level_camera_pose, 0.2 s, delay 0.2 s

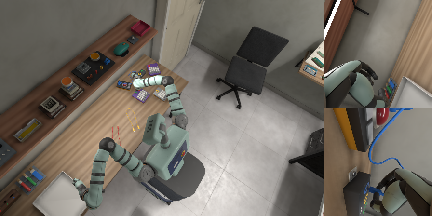R -53 1483 1101, 39 58 71, -82 -12 55, 0, tips 13 30 90, 16 45 92, 5 37 53. L -348 1291 126, -45 89 2, 62 33 -71, 14, tips 14 -21 90, 14 -58 91, 5 -36 62. Base. Camera 1533, 10 88 46, 99 -12 0
R487871525539558571418488555000t500500500i500500500m500500500 L413823282455589502562533429014t500500500i500500500m500500500 B500500500

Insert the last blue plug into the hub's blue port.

Rt503514493i503486491m500500501
